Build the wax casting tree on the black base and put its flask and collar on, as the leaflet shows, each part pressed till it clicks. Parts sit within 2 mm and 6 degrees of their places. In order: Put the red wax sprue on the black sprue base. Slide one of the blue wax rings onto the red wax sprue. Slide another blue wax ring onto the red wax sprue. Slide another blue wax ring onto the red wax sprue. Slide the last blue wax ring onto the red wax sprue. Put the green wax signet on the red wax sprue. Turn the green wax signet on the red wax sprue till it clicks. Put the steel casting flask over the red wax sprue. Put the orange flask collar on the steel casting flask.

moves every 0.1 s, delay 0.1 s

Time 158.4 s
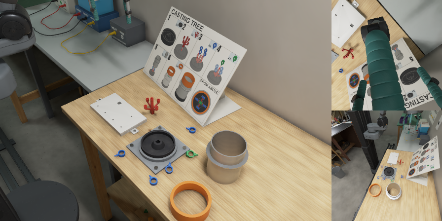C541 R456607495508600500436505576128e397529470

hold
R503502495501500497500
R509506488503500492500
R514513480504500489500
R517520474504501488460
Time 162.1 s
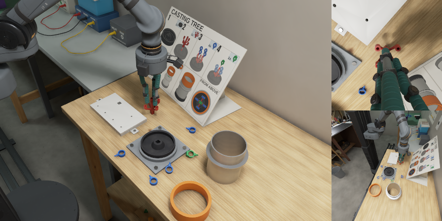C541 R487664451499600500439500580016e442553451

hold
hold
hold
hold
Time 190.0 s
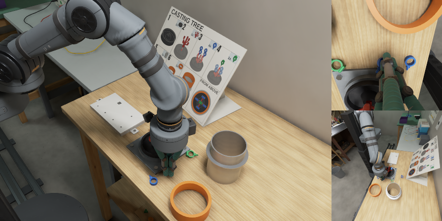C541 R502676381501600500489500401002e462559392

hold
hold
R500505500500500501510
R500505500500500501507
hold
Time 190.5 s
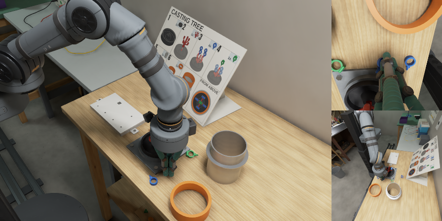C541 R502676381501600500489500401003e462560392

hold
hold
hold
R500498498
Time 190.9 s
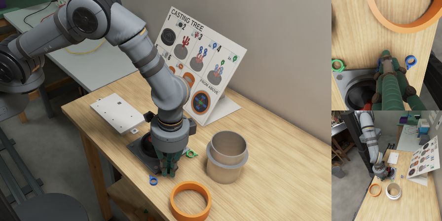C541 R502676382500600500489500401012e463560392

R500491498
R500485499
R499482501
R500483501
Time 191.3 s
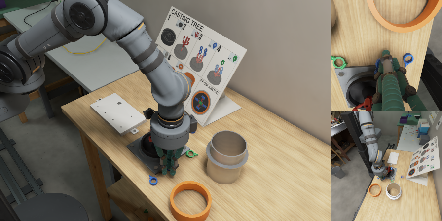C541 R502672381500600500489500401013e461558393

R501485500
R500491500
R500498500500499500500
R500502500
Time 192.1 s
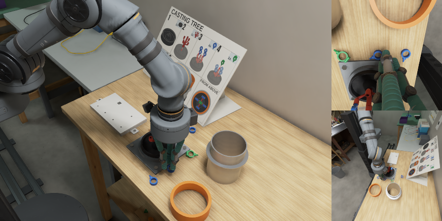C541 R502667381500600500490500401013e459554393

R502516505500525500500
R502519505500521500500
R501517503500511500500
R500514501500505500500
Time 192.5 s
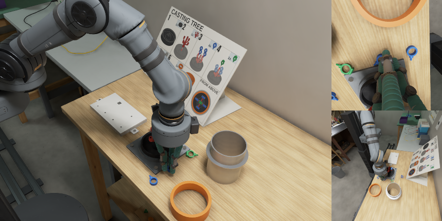C541 R502673383500600500464500407013e462558394

R499511500
R500508500
R500505500500499500487
hold
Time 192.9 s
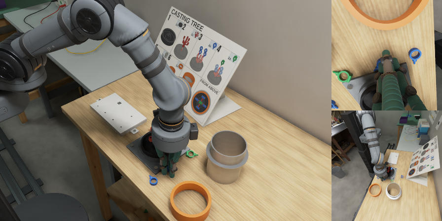C541 R502678383500600500461500408012e464561394

hold
hold
hold
hold
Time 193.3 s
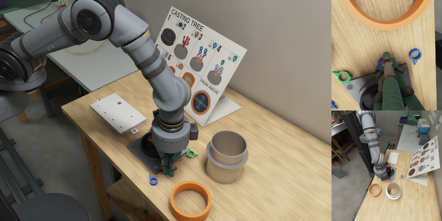C541 R502678383500600500462500408004e464561394

hold
hold
R499488502501505499500
R498475504504511498500
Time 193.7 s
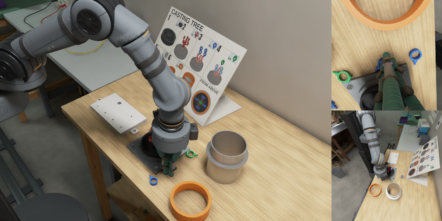C541 R502677383500600501461500408003e464561394

R496468508512525498500
R494468511520539498500
R494470513525546499500
R493473514527547502500
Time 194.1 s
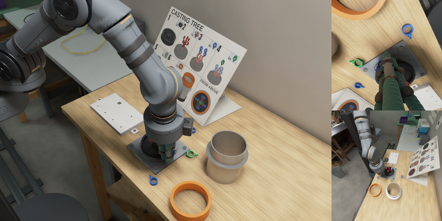C541 R500665387506599515432515428003e456552390

R493476515528545505500
R493478516529544507500
R493480516531542510500
R492482516532541512500
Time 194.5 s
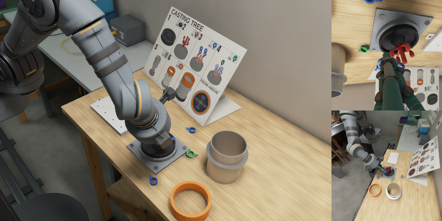C541 R497654394523585547403524505003e447547381

R492484516533539514500
R492485516535537515500
R492487515536535516500
R493488514537534517500
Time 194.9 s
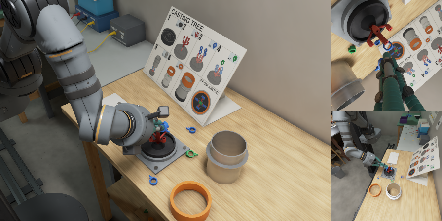C541 R493647401541562567422486561003e443549372

R493490515539531517500e499520469
R492493515540528517500e503529465
R492496512542525517500
R493499512543522517500
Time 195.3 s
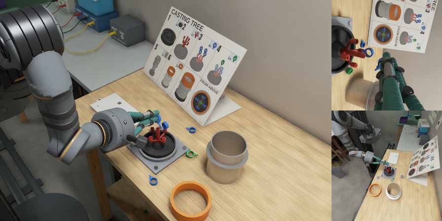C541 R490643406559538572459437566003e442557359

R494504511544518516500
R495509510542515514500
R496516506532510510500
R497519505520505506500
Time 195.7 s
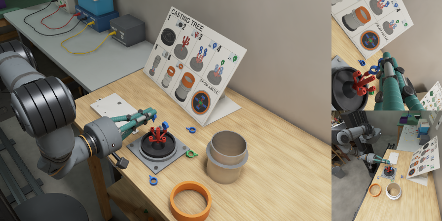C541 R488645411574508567493402519003e445584346

R498514503509502503500
R499507502
R500501500499500501500
R500500500
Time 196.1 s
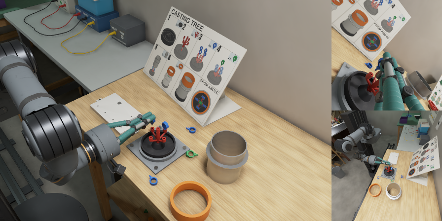C541 R487651412577500564500400500003e445598345

hold
hold
R500504500500499500500
R500508500
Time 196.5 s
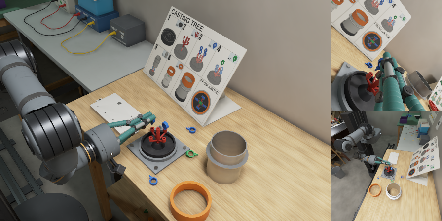C541 R487651412577500564500400501003e445598345

R501509499
R501507500
R500505500
R499505500
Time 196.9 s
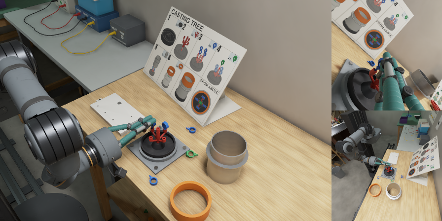C541 R487654412576500565500400500003e445601345

R500505500
hold
hold
hold
R500505500
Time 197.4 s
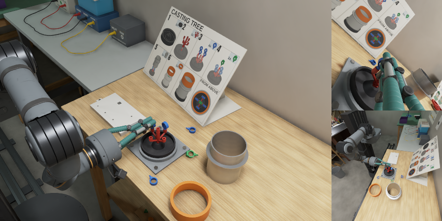C541 R487656412576500565500400500003e445602345

R500509500501500500500
R500509500
hold
R501504500
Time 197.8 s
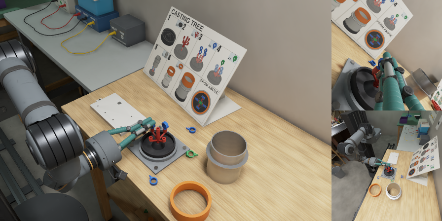C541 R487656412576497565498400498003e445605345

R501500500
R501498500
R500497500
hold
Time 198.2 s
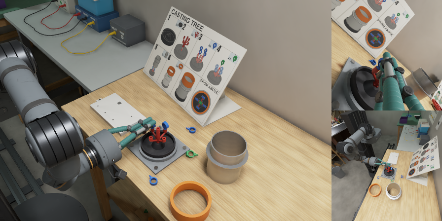C541 R487656412576500565500400500003e445602345

hold
R500499500
hold
R500499500500500500510
R500500500500500500507
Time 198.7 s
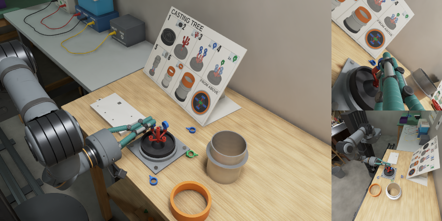C541 R487655412576500565500400500003e445602345

hold
hold
R500500500
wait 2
R496500497
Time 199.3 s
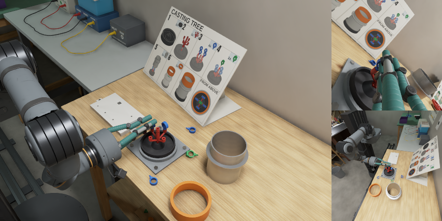C541 R487655412576500565500400500013e445602345

R492500493
R489499491
R490499490498499499500
R495496491489496498500
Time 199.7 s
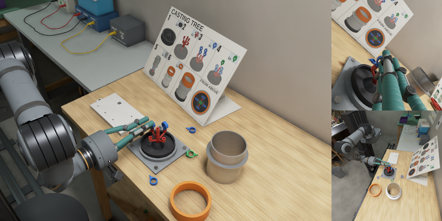C541 R485655410576500565500400500013e442602341

R501492490479493497500
R503494489470488496500
R504499486464483494500
R505502483462480493500
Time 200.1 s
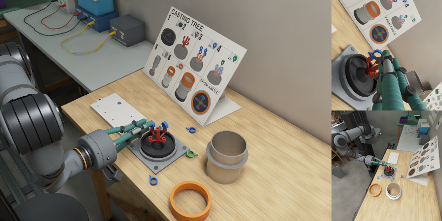C541 R483653405569516570494404528013e440584341

R505503482463478493500
R506505481465476493500
R506506480466475493500
R506508479467473494500
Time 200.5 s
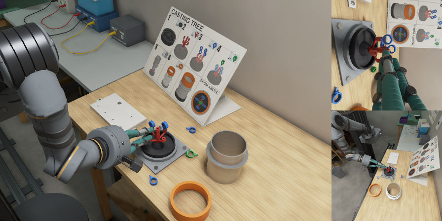C541 R485654397549550572468434568013e441560354

R506508478467472494500
R506509478468471495500
R506510478469469496500
R505511478470468497500
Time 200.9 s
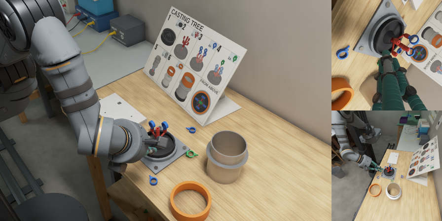C541 R488657387528578555433475570013e443550367

R505512479471467498500
R505513480472466501500
R504514481473466503500
R504516484476469504500
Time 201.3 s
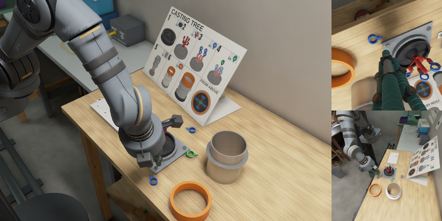C541 R491661379513594530409500540013e448548379

R502517487481474505500
R500513493488484504500
R498507498
hold
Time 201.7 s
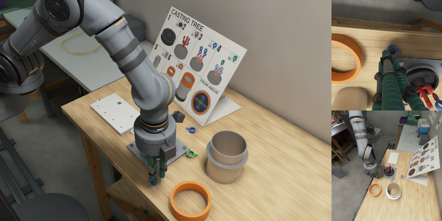C541 R493667372502600502400502499013e454551387

R498502500500500501500
hold
hold
hold
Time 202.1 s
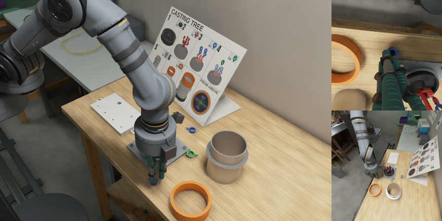C541 R493668372500600500400500497013e455552387

R499500500
R498500500
hold
hold
hold
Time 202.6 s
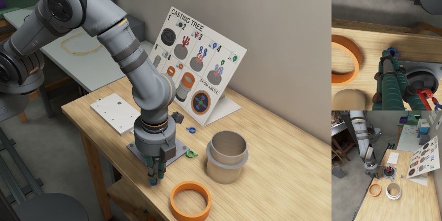C541 R492668372500600500400500497013e455551387

R500507500
R500514499
R500516499500501500500
R500516499
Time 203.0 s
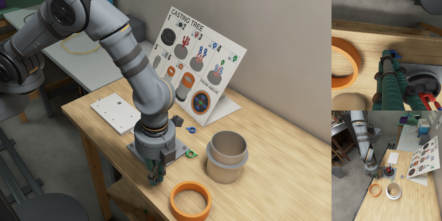C541 R492672372500600500400500497013e456553387

R499514500
R500511500
R500507500
R500504500
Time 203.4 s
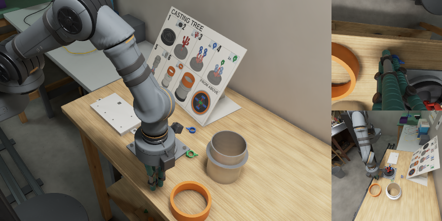C541 R492677372500600500400500498013e458557386

hold
hold
R500501500
R500501500500500500487
hold
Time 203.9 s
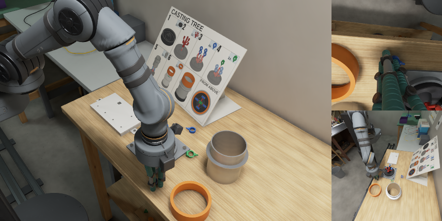C541 R492678372500600500400500498013e459557386

hold
hold
hold
hold
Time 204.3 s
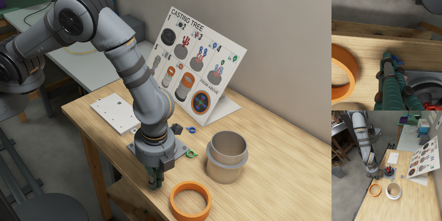C541 R492678372500600500400500498004e459558386

hold
hold
hold
hold
hold
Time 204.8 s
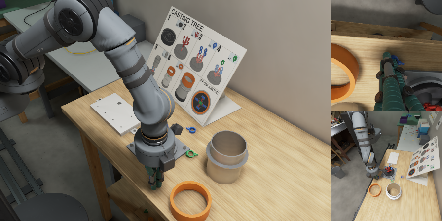C541 R492678372500600500400500498003e459558386

hold
R501500500
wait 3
R500490502504508500500
R501481505509519501500
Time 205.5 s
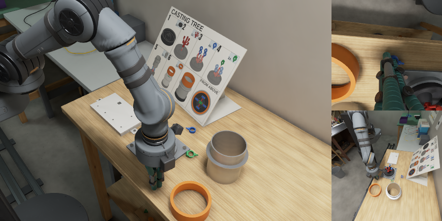C541 R492678372500600501400500499003e459558386

R501479508516532503500
R500482510521541505500
R501484511523545508500
R502485513524546512500
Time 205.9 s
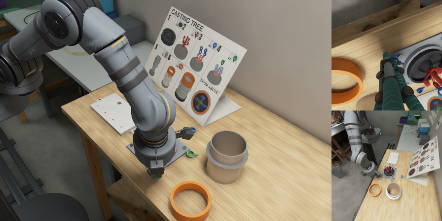C541 R492669376501597524412489547003e455556379

R502486514524545516500
R502487514524543518500
R501488513524542521500
R501488514524541524500
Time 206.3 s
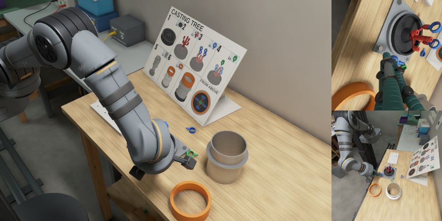C541 R493663382505583555464450579003e454562368

R502488514523540526500
R502489514522538527500
R502490514522537528500
R502490514523536529500
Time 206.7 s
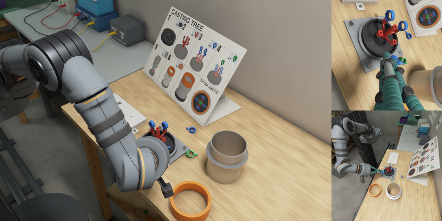C541 R493658387513567573526426562003e452568360

R502491513524535529500
R502491513526535529500
R502492512528534528500e491506485
R502493511529532528500
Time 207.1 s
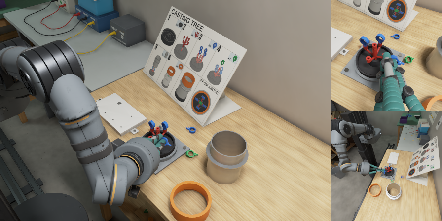C541 R494654393531547583578437507003e448571356

R502494510532530527500
R502494511534528525500
R503495510537526524500
R502496508539524523500
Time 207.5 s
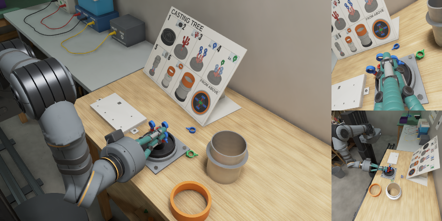C541 R496651398558522579581492442003e445576350

R502498507540521521500
R502500506537517517500
R501502504523509509500
R500502501508503503500
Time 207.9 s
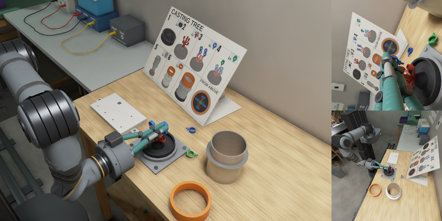C541 R496651401576501565557549434003e445591346

hold
hold
hold
R500503501
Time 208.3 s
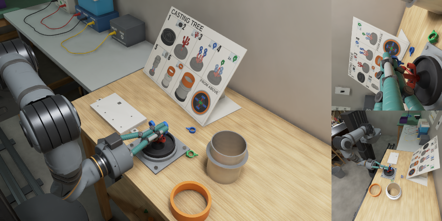C541 R496651401576500565556551435003e445593346

R499506501499500500500
R499507501
R500506500
R500505500
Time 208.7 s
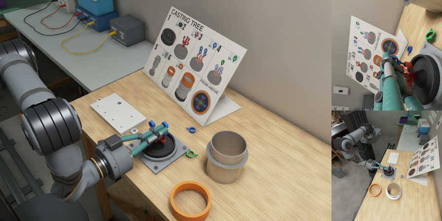C541 R496654401576500565556551434003e445595346

R500506500
hold
hold
R500500500
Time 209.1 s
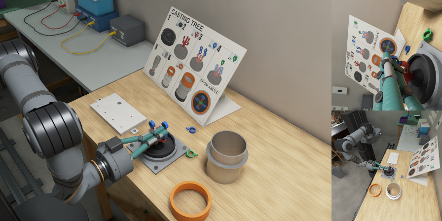C541 R496655401576500565556551434003e445597346

hold
R500501500
R500505500
R500509500
R500509500
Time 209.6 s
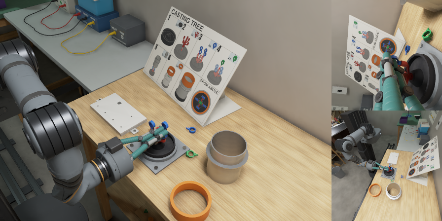C541 R496656401576499565556551434003e445598346

hold
R501504501
R501500501
R500498500
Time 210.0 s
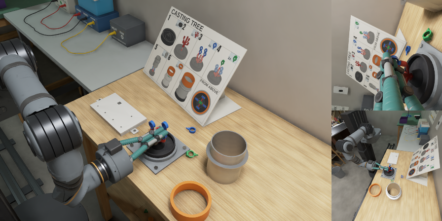C541 R496656401576498565556551435003e446599346

R500497500
R500497500
hold
hold
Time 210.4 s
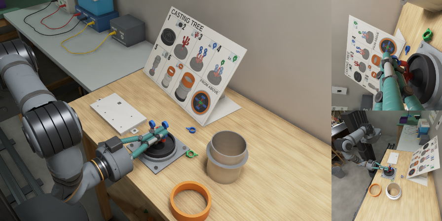C541 R496655401576501565556550434003e445597346

hold
R500499500500500500510
R500499500500500500507
R500500500
hold
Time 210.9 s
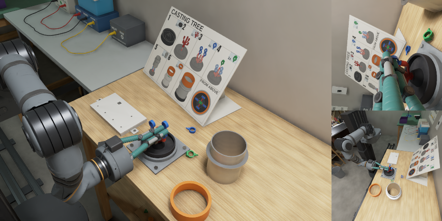C541 R496655401576501565556550434010e445597346

hold
hold
R496500497
R492500494
R489500491
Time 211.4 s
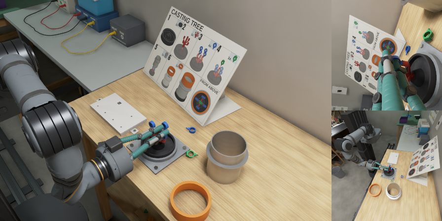C541 R496655401576501565556550434013e445597345

R489498491
R494489496495498498500
R501481502487495494500
R506481507474489487500
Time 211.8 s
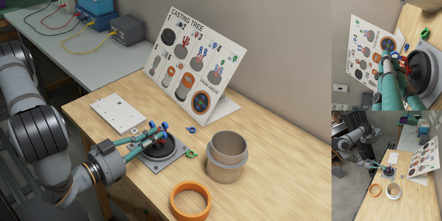C541 R492653397576501565557548433013e441594342

R509485509464483481500
R510488510460479477500
R510492511461477475500
R511495512464474474500
